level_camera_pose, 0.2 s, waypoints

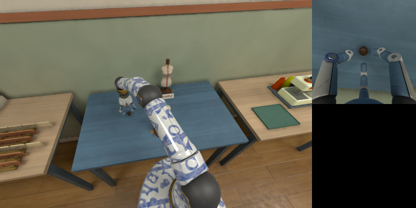R -202 744 587, -1 100 0, -98 0 19, 41, tips 0 -28 147, 25 14 147, -25 14 147. Base. Camera 803, 0 76 66, 100 0 0
R450686397499600500402500519041t500500500i500500500m500500500 B500500500

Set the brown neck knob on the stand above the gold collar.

R450694397500600500402500520040m501500500 B500499500
